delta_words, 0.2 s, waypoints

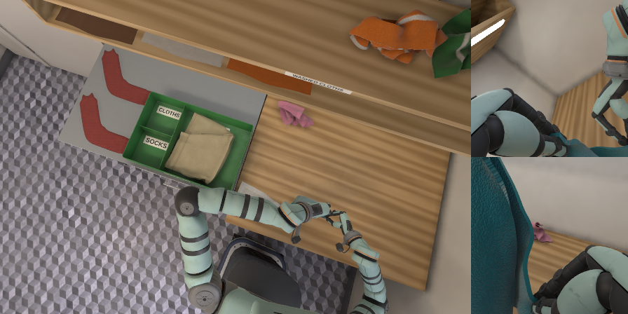R 362 1113 -5, -57 79 22, 31 -5 95, 0, tips 13 33 104, 18 39 105, 3 38 105. L 291 961 19, 27 96 9, -93 29 -23, 0, tips 13 -34 106, 18 -41 105, 4 -42 106. Base. Camera 2073, 0 98 21, 100 0 0

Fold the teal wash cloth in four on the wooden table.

R right 10 up 9 near 3 tipnear 2 ccw 1 tipright 4t504531483i498480489m502489493 L left 4 down 5 near 4 tipnear 1 cw 7 tipleft 2 open 1t504463481i497522488m501513492 B500500500
